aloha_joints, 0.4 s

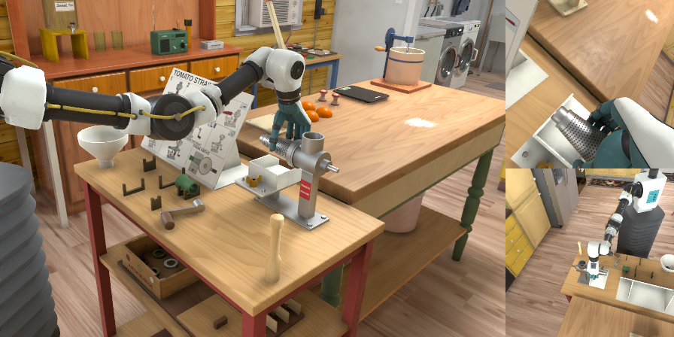R joints 62 39 46 21 -95 -4, 519 -586 168, -32 16 -93, 86 -36 -35, 50, tips 15 14 124, 21 79 126, 4 79 125, -13 79 122, -27 83 110. Torso joints 378. Base. Camera -540 -807 620, 87 24 -43, 29 -96 4
[1.080, 0.674, 0.805, 0.371, -1.659, -0.068, 0.52, 0.015, 0.014, 0.124, 0.021, 0.079, 0.126, 0.004, 0.079, 0.125, -0.013, 0.079, 0.122, -0.027, 0.083, 0.110, 0.378, 0.000, 0.000, 0.000]

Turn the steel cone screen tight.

[1.077, 0.676, 0.809, 0.370, -1.655, -0.065, 0.39, 0.015, 0.020, 0.124, 0.021, 0.071, 0.126, 0.004, 0.073, 0.125, -0.013, 0.073, 0.122, -0.028, 0.075, 0.109, 0.378, 0.000, 0.000, 0.000]
